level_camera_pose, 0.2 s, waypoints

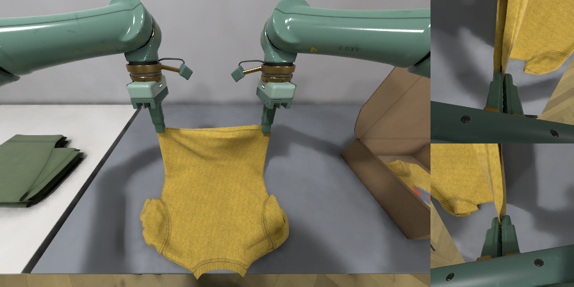R 138 247 309, 2 98 -18, -1 18 98, 3. L -148 243 305, 1 98 -17, 2 -17 -98, 2. Base. Head 0 45. Camera 425, 0 71 71, 100 0 0
R534562327502598482499518598003 L463561326501598483502483402002 B500500500 E500500

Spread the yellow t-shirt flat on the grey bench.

R534563329502598482499518598001 L463563328501598483502483402000
